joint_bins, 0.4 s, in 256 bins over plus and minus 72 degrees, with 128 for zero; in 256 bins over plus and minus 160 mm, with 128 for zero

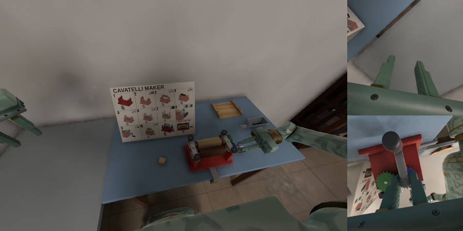R joints 24 74 -54 73 -54 96 23, 337 -387 82, 2 94 -34, -100 2 0, 19. L joints 136 73 -117 120 -113 114 -135, 387 350 317, 0 -1 -100, -62 79 -1, 36. Torso joints 337. Base. Camera 144 -15 591, 66 -13 -74, -19 -98 0

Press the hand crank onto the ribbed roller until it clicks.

127 128 128 131 129 124 130 1 128 128 128 128 128 128 128 83 128 128 128 128
